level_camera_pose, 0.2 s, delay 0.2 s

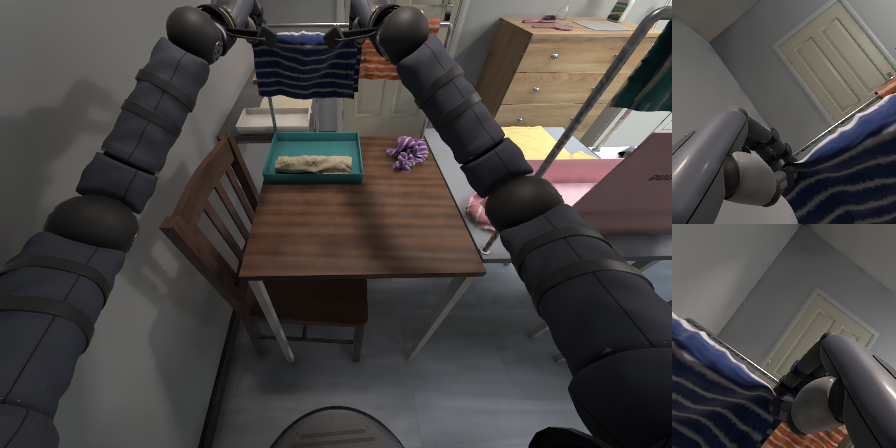R 37 146 680, -18 63 76, -14 -78 61, 0, tips 14 36 124, 17 51 125, 3 49 127, -12 47 121, -27 49 109. L -165 147 679, 10 63 77, -9 77 -63, 0, tips 16 -44 122, 22 -57 125, 4 -54 124, -12 -48 121, -28 -53 109. Base. Head -4 48. Camera 1346, 0 74 67, 100 0 0
R509537420482563576486422561000t500500500i500500500m500500500r500500500l500500500 L459537420510563577491577437000t500500500i500500500m500500500r500500500l500500500 B500500500 E500500

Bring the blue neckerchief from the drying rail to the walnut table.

R510549418483570569483429568000t504526489i503484493m502490495r500501500l500499500 L460550418511570570489571430000t501482491i498514494m500504498
